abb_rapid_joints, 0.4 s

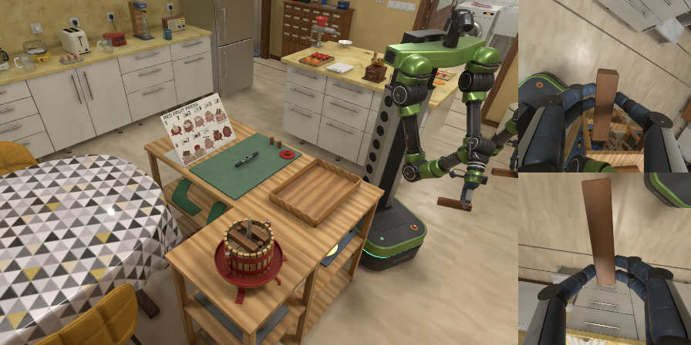R joints -3 23 124 -35 -108 -144, 561 -261 954, 17 -1 -98, -59 80 -11, 22, tips 0 -19 145, 12 20 146, -12 20 146. L joints -17 26 132 19 -102 164, 539 36 1025, 29 -13 -95, 67 -69 29, 22, tips 0 20 145, 12 -18 146, -12 -19 145. Torso joints 490. Base. Camera 1145 -1448 1844, -73 32 -60, 39 92 2
T_ROB_R: MoveAbsJ [-2.8,22.7,124.3,-34.9,-107.6,-144.4], vmax, fine, tool0;
T_ROB_R: g_MoveTo 21.8;
T_ROB_R: Set_thumb [0.0,-18.7,145.0];
T_ROB_R: Set_index [11.5,20.1,145.8];
T_ROB_R: Set_middle [-11.5,20.2,145.6];
T_ROB_L: MoveAbsJ [-17.3,26.2,132.2,19.2,-102.2,164.0], vmax, fine, tool0;
T_ROB_L: g_MoveTo 21.7;
T_ROB_L: Set_thumb [0.0,20.4,145.1];
T_ROB_L: Set_index [11.5,-18.1,145.5];
T_ROB_L: Set_middle [-11.5,-18.7,145.5];
Set_torso [489.9];
Set_base [0.0,0.0,0.0];

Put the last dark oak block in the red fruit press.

T_ROB_R: MoveAbsJ [-2.8,22.9,123.4,-34.9,-107.3,-144.2], vmax, fine, tool0;
T_ROB_R: g_MoveTo 6.8;
T_ROB_R: Set_thumb [0.0,4.1,135.4];
T_ROB_R: Set_index [11.5,-1.9,136.5];
T_ROB_R: Set_middle [-11.5,-1.1,137.0];
T_ROB_L: MoveAbsJ [-17.0,26.3,131.5,19.5,-101.8,163.9], vmax, fine, tool0;
T_ROB_L: g_MoveTo 6.7;
T_ROB_L: Set_thumb [0.0,-4.1,135.0];
T_ROB_L: Set_index [11.5,5.1,135.5];
T_ROB_L: Set_middle [-11.5,1.0,137.2];
Set_base [29.1,10.0,-2.4];
